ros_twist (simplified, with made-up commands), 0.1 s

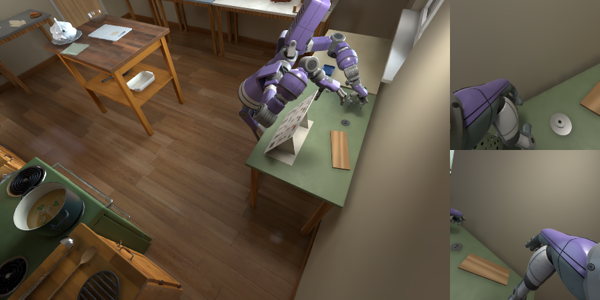R 359 -307 383, 17 0 -98, 98 0 17, 96, tips 15 -12 123, 21 106 124, 4 106 125, -13 107 122. L 561 55 95, -2 -14 -99, -100 10 0, 26, tips 16 -18 107, 16 -75 108, 7 -43 75, -10 -40 66. Base. Camera 263 -1229 1119, -30 51 -81, 91 40 -8

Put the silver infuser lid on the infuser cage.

right_twist: {linear: {x: 0.000, y: 0.000, z: 0.000}, angular: {x: 0.00, y: 0.00, z: 0.00}}
right_gripper: {position: 0.096}
right_thumb: {thumb_x: 0.000, thumb_y: 0.000, thumb_z: 0.000}
right_index: {index_x: 0.000, index_y: 0.000, index_z: 0.000}
right_middle: {middle_x: 0.000, middle_y: 0.000, middle_z: 0.000}
right_ring: {ring_x: 0.000, ring_y: 0.000, ring_z: 0.000}
left_twist: {linear: {x: -0.031, y: -0.158, z: -0.165}, angular: {x: 0.44, y: 0.01, z: 0.07}}
left_gripper: {position: 0.023}
left_thumb: {thumb_x: -0.002, thumb_y: -0.011, thumb_z: -0.003}
left_index: {index_x: 0.003, index_y: 0.025, index_z: -0.009}
left_middle: {middle_x: 0.000, middle_y: 0.000, middle_z: -0.011}
left_ring: {ring_x: 0.000, ring_y: 0.000, ring_z: -0.011}
cmd_vel: {linear: {x: 0.000, y: 0.000}, angular: {z: 0.00}}
